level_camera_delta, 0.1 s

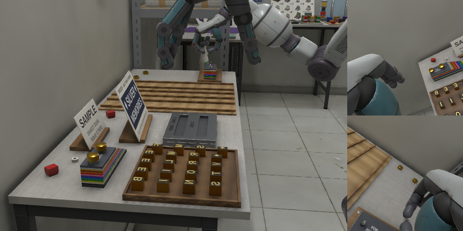R 137 309 1655, -3 100 1, -99 -3 13, 2, tips 24 41 134, 27 70 136, 9 55 83. L 62 124 644, 0 100 0, 100 0 5, 119, tips 22 14 152, 30 -130 154, 6 -130 154. Base. Camera 415, 0 34 94, 100 0 0

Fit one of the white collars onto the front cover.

R516503490499499499498t501504499i501496498m500500500 L500500500500500500500 B500500500
